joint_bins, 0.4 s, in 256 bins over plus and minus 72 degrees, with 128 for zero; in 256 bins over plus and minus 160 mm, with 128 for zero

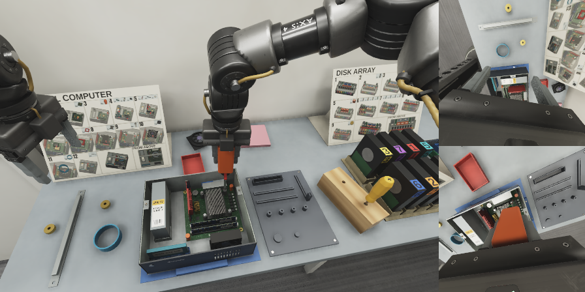R joints 113 3 -117 97 -62 20 7, 501 -40 201, -1 0 -100, -5 -100 0, 42. L joints 135 44 -122 125 -73 26 -117, 429 311 307, 0 0 -100, 97 -23 0, 87. Torso joints 779. Base. Head -3 47. Camera 129 -4 649, 68 -4 -73, -5 -100 0

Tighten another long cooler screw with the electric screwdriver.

126 128 127 127 128 127 127 74 128 128 128 127 128 128 127 202 128 128 128 128 128 128
